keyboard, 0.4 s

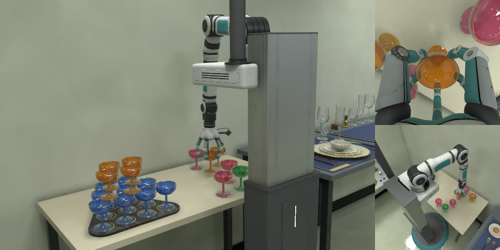R 100 549 1886, 0 100 0, -87 0 -49, 79, tips 0 -49 146, 46 -15 146, 28 38 146, -28 38 146, -44 -15 146. Base. Camera 1398, -1 20 98, 100 3 0

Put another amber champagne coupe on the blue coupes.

> a39 r56 s27 e1 x15
